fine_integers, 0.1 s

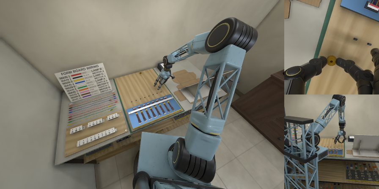R 750 68 76, 1 0 -100, -71 70 -1, 19, tips 0 -22 176, 30 100 175, 0 20 178, -30 96 176. Base. Head 7 54. Camera 13 212 828, 59 7 -81, 12 -99 0
75005,6755,7642,-12051,28899,-79,1883,0,-2243,17575,3034,9972,17471,0,1970,17762,-3034,9593,17569,0,0,0,1180,9376

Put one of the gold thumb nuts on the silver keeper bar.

69589,4239,7726,-16126,26912,-6,383,0,-1252,17257,3034,9957,17481,0,571,17262,-3034,9502,17605,5,2,1,1173,9369
